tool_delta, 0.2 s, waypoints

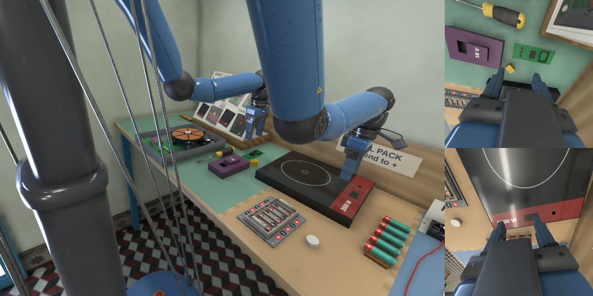R 419 325 569, 0 100 0, 71 0 70, 60. L 157 325 834, -1 100 0, 71 1 71, 60. Base. Camera 1295, 3 43 90, 100 -7 0

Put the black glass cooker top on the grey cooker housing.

R502500499500500500500 L502500500500500500500 B520461499
